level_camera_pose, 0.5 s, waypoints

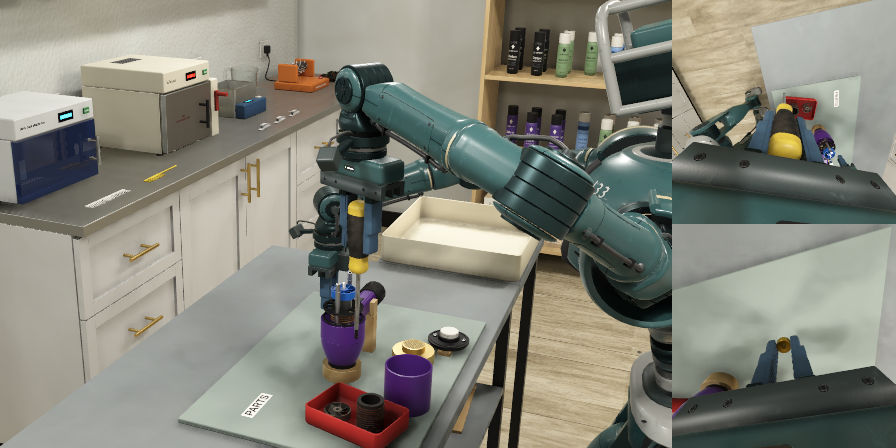R -2 729 1598, 0 100 0, 38 0 92, 19. L 40 407 1090, 0 100 -1, -71 0 71, 29. Base. Camera 1622, 1 33 94, 100 -2 0
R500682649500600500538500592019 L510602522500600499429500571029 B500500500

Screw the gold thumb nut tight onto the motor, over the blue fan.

R500643646500600500508500600000 L510602522500600499429500571001
